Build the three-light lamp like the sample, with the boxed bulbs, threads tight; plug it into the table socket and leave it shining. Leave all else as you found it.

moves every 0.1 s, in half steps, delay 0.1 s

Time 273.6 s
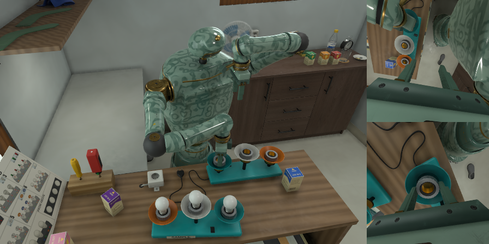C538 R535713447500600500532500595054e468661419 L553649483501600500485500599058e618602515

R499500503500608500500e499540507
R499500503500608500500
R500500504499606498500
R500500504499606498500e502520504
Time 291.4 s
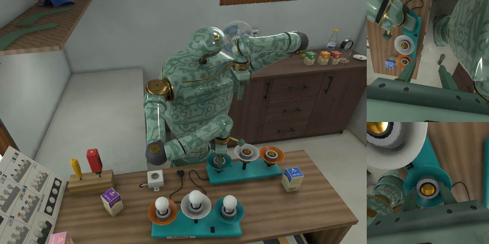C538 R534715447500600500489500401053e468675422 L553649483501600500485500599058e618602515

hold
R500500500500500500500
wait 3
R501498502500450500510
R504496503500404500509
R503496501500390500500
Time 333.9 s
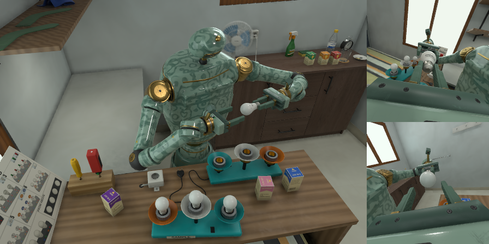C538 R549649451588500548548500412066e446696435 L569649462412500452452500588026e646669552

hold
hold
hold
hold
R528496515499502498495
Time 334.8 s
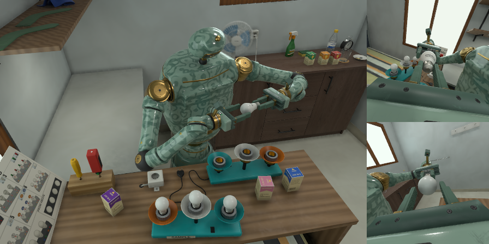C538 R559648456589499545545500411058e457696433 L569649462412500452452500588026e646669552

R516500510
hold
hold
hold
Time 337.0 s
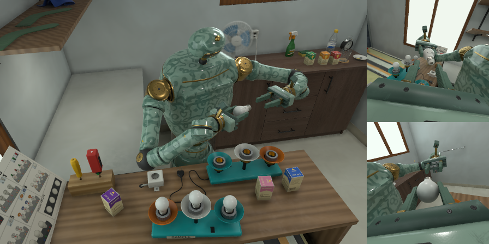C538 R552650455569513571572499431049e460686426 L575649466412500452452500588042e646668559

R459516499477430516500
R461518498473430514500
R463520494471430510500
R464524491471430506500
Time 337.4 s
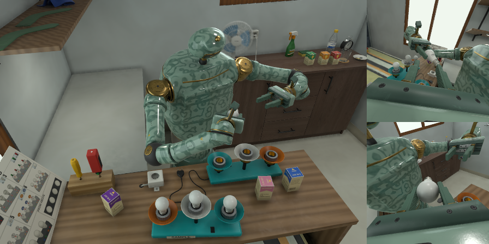C538 R544654455523533592597499476049e472668420 L575649465412500452452500588042e646668559

R465524489471430501500
R467524488470430499500
R469524487470432495500e541370510
R472526485473432491500e540354527
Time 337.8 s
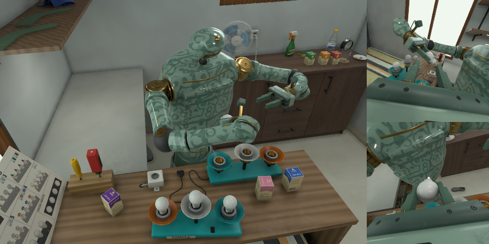C538 R537660452476552582596499528049e482644420 L575649465412500452452500588042e646668559

R475526481473432487500e541354542
R476526479476432483500e538374553
R478528480479432481500e530414545 Le503496501
R483530480482430478500e513450529
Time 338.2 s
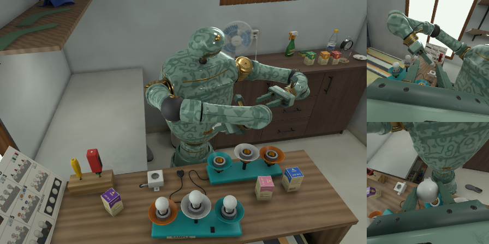C538 R532666449448569550569499572049e489618430 L575649466412500452452500588042e646667559

R486528480485430474500
R490528485487432475500
R495528485491432473500
R497528486497432472500
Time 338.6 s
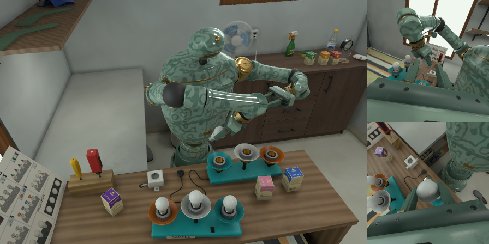C538 R529673445446583513523500597049e487613432 L575649465412500452452500588042e646667559

R499528489502434472500
R500528491503434471500
R502528495506432472500
R503528496511432474500
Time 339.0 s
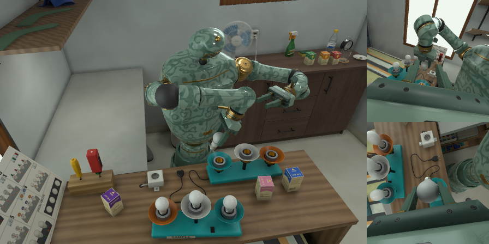C538 R530679442465593490472500596049e479615428 L575649465412500452452500588042e646667559

R504528498515432477500
R503528501518434478500
R504528503520434478500
R502526504522434482500
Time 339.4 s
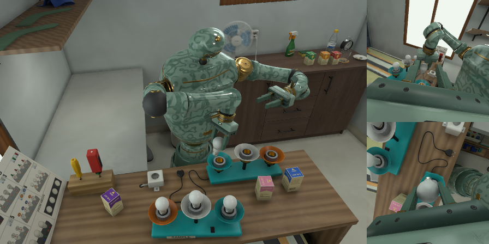C538 R530685442489599489428499569049e468621423 L575649465412500452452500588042e646667559

R503526505520444487500
R503528505514462493500
R499524503507480496500
R498510501504492498500
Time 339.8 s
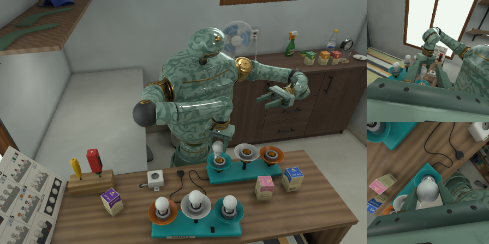C538 R531692442499600499408500538049e463628421 L575649465412500452452500588042e646667559

hold
hold
hold
hold
R515516521
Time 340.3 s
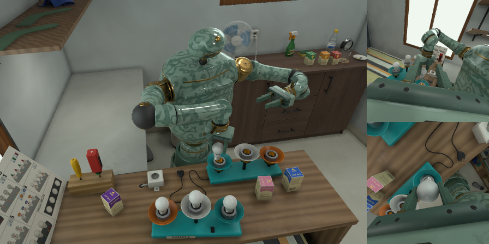C538 R531692442500600500407500537049e462628421 L575649465412500452452500588042e646667559

R527530540
R521530532497500499500
R506524512
R498522501
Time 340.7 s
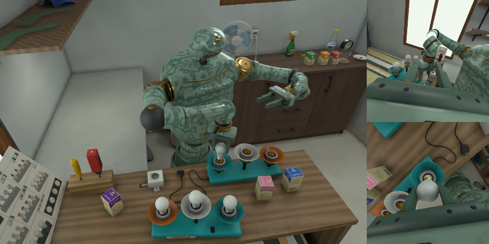C538 R535699448500600499407500537049e469631420 L576649466412500452452500588042e646667559

R498524501
R500520500
R500514500
R498508501
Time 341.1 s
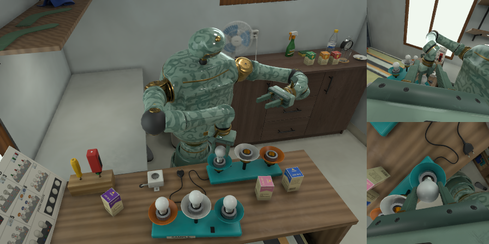C538 R535703448500600499407500537049e470634420 L575649465412500452452500588042e646667559

hold
hold
R501504502500544500500
R501504502500588500500
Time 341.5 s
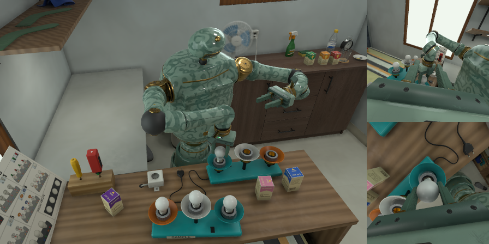C538 R535703448500600499413500549048e470634420 L575649465412500452452500588042e646667559

R501504502499604498500
R501504502499606498500
R501504502499608498500
R501502502499608498500
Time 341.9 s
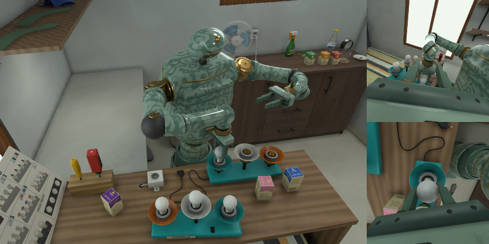C538 R535703448500600500473500596048e469639419 L575649465412500452452500588042e646667559

R501502502497606499500e501530497
R501502502498608501500
R501502502498608501500
R501502502498608501500
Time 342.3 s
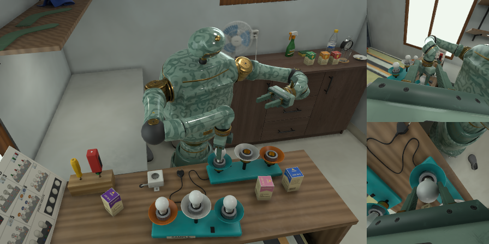C538 R534703448500600501551500586048e469645418 L575649465412500452452500588042e646667559

R501502502497606499500
R501502502497606499500
R502502504500608500500
R502502504500608500500
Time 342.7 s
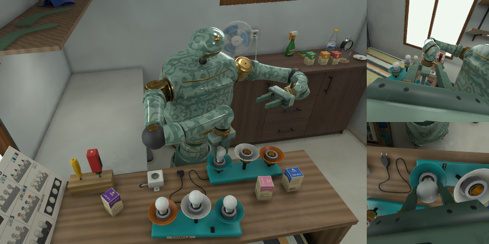C538 R534703448500600500597500523048e469651418 L575649465412500452452500588042e646667559

R504502503500606500500
R504500503500606500500
R504500503500606500500
R504500503499608498500
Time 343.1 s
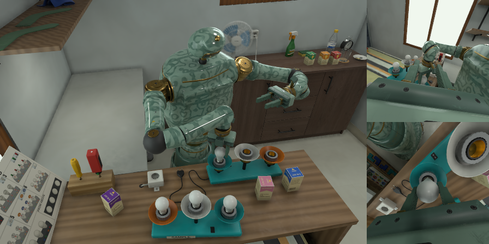C538 R534704448500600500585500447048e469657418 L575649465412500452452500588042e646667559

R504500503499608498500
R504500503499606498500
R504500503499606498500
R504500503499600498500
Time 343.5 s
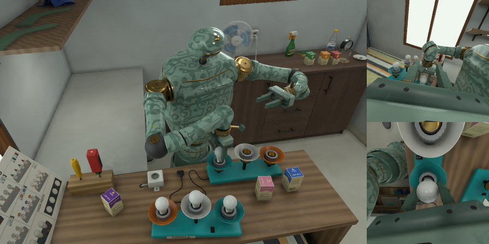C538 R534704448500600500520501402048e470664419 L575649465412500452452500588042e646667559

R504500503499562498500
R504500503499522498500
hold
hold
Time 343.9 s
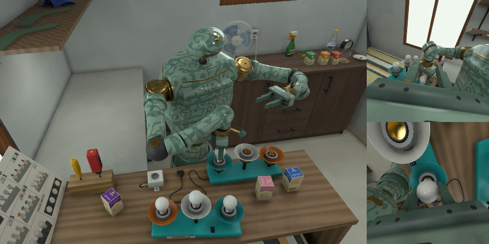C538 R534704448500600500493500400048e470666420 L575649465412500452452500588042e646667559

R501500502500500500500
hold
hold
hold
R500500500
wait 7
R501500502500456500510
R504500503500410500500
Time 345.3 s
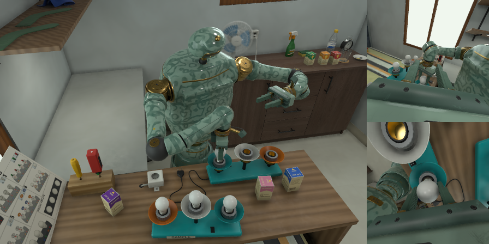C538 R534704448500600501506501400058e470665419 L575649465412500452452500588042e646667559

R504498503500392500500
R501498502500392500500
R498500501500392500500
R498500501500392500500
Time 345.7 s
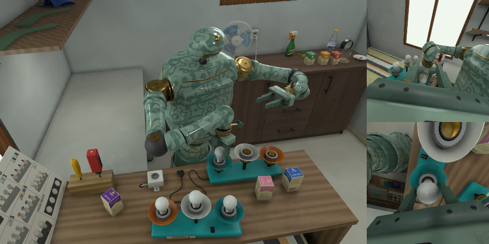C538 R535704448500600500577500436058e470658418 L575649465412500452452500588042e646667559

R500498500500392500500
R500498500500392500500
R498498501501392502500
R498500501501392502500
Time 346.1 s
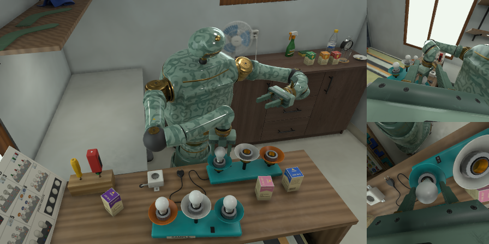C538 R535704448500600500599500513058e469650418 L575649465412500452452500588042e646667559

R500500500502392499500
R500498500502392499500
R500498500500392500500
R500500500500392500500
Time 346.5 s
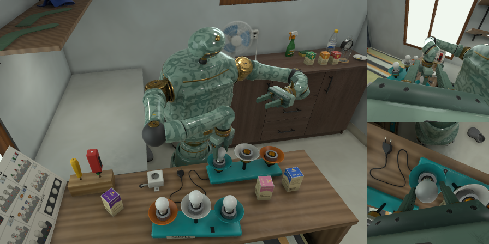C538 R535704448500600500558500582058e469644418 L575649465412500452452500588042e646667559

R498500501501392502500
R498498501501392502500
R500498500502392499500
R501498502502392499500
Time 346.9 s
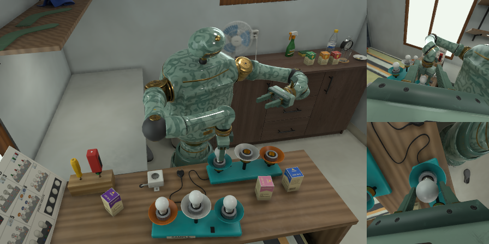C538 R535704448500600500480500598058e470639419 L575649465412500452452500588042e646667559

R498500501500392500500
R500498500500392500500
R500498500503392501500
R500500500501392502500
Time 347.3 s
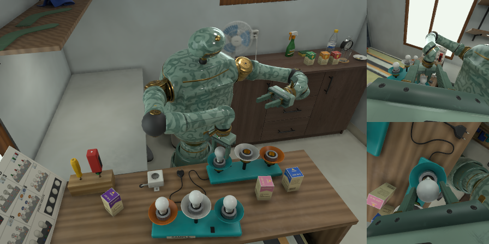C538 R535704448500600500414500552058e470634420 L575649465412500452452500588042e646667559

R500500500500392500500
R499498503502392499500
R499498503500392500500
R500500500501392502500
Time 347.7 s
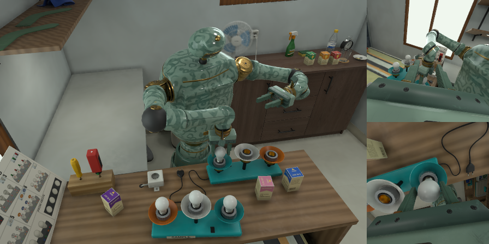C538 R535704448500600499404500472058e471630421 L575649465412500452452500588042e646667559

R500500500501392502500
R500498500500392500500
R498498501502392499500
R498498501501406502486
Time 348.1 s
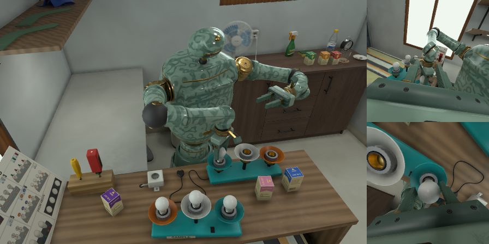C538 R535704448501600500455500411058e471627422 L575649465412500452452500588042e646667559

R500500500500482500500
R501500502500564500500
R502500504498602501500
R502500504499610498495
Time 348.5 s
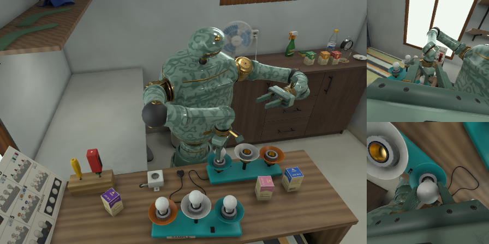C538 R535704448500600500435500424048e471628422 L575649465412500452452500588042e646667559

R502500504499612498500
R503500505499612498500
R503500505499610498500
R503500505499610498500
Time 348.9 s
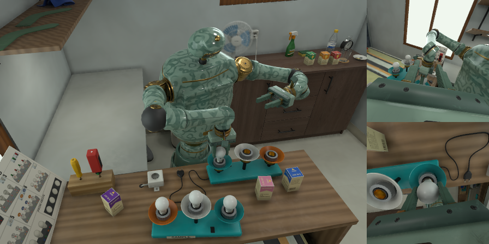C538 R535704447500600499400500497048e470631420 L575649465412500452452500588042e646667559

R505500506499612498500
R505500506499610498500
R505500506499610498500
R507500505499610498500
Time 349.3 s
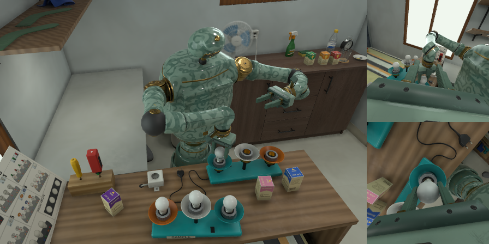C538 R534704447499600500430500571048e470635420 L575649465412500452452500588042e646667559

R507500505499610498500
R509500504499612498500
R509500504498612496500
R509500504496610497500
